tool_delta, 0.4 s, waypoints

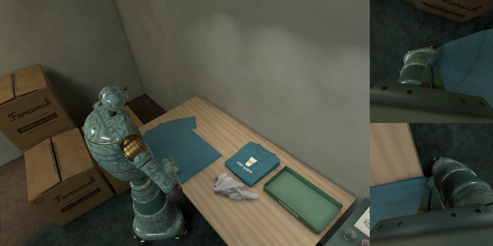R -285 1385 910, 0 100 -1, -81 -1 -59, 4. L -671 1385 1235, -1 100 -1, 81 2 59, 4. Base. Camera 1428, -10 67 74, 99 14 0

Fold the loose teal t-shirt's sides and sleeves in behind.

R500498498500500500501 L500504487500500500501
